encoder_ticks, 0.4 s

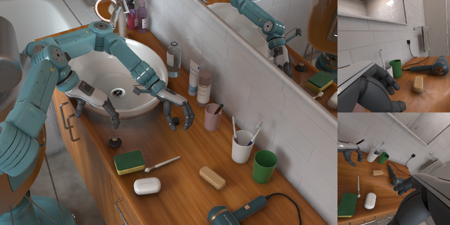R joints 141 8 -82 108 93 -98 101, 408 39 294, 0 0 -100, 100 0 0, 96, tips 15 -12 123, 21 106 124, 4 106 125. L joints 66 69 -57 115 45 -33 73, 606 242 109, 32 -54 -77, -94 -12 -31, 25, tips 15 -27 125, 21 -67 126, 4 -67 125. Torso joints 184. Camera 820 -740 1190, -18 68 -71, 96 27 2
3658,2135,1116,3280,3105,937,3196,96,15,-12,123,21,106,124,4,106,125,2796,2831,1396,3355,2562,1674,2879,25,15,-27,125,21,-67,126,4,-67,125,184

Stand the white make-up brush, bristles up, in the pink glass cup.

3658,2135,1117,3280,3105,937,3196,96,15,-12,123,21,106,124,4,106,125,2890,2788,1322,3348,2712,1613,2619,24,15,-28,125,21,-67,126,4,-67,126,184
